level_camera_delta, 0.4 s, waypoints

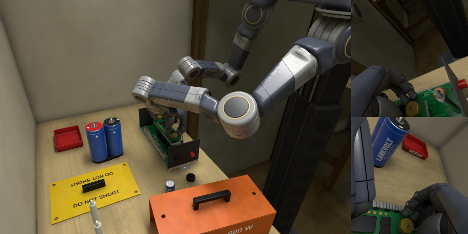R -54 514 864, -1 100 1, -100 -1 -3, 26, tips 15 26 125, 24 67 125, 6 67 126, -10 40 66, -21 39 59. L 10 515 737, 0 100 1, -75 0 -67, 26, tips 15 -26 125, 24 -67 125, 6 -67 125, -10 -40 66, -22 -39 59. Base. Camera 611, 1 51 86, 100 -3 0

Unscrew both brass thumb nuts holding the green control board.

R499501501500500500492t501507499i499497500m500497499r500500500l500500500 L500500500500500500494t500496500i500504501m500504501r500500500l500500500 B500500500
